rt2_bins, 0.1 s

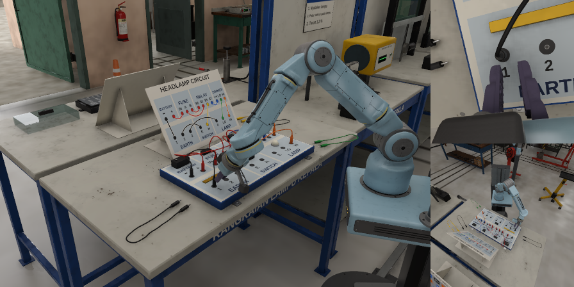R 604 227 41, 49 -24 -84, -47 -88 -2, 18. Base. Camera 335 1231 666, 24 -87 -43, -96 -27 0

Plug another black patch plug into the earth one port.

0 121 119 136 137 146 128 193 128 128 128
